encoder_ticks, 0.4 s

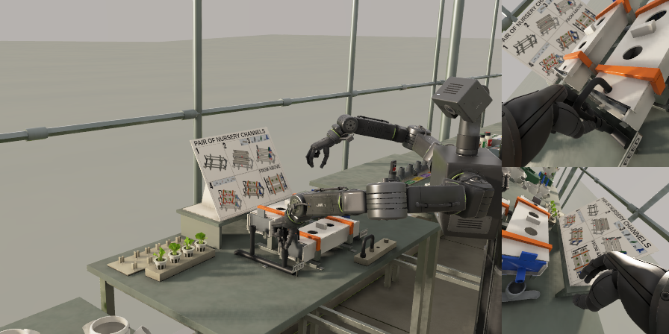R joints 117 82 -105 104 95 -56 2, 523 -377 1056, 13 5 -99, 93 34 14, 27, tips 12 19 104, 20 59 106, 6 60 106, -8 34 56, -18 33 50. L joints 101 44 -114 95 98 -31 -5, 583 124 914, 8 -5 -100, -63 78 -9, 5, tips 13 -30 104, 20 -50 105, 5 -46 105, -9 -36 48, -19 -35 44. Torso joints 674. Base. Camera 415 1665 1545, 17 -95 -24, -98 -18 2
3382,2981,858,3229,3133,1409,2071,27,12,19,104,20,59,106,6,60,106,-8,34,56,-18,33,50,3192,2550,750,3126,3163,1698,1996,5,13,-30,104,20,-50,105,5,-46,105,-9,-36,48,-19,-35,44,674,0,0,2048

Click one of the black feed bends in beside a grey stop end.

3381,2981,857,3228,3132,1410,2071,28,12,20,104,20,59,106,6,59,106,-8,34,55,-18,33,50,3190,2550,751,3124,3163,1699,1994,11,13,-27,104,20,-54,106,5,-49,105,-9,-36,47,-19,-35,43,674,0,0,2048
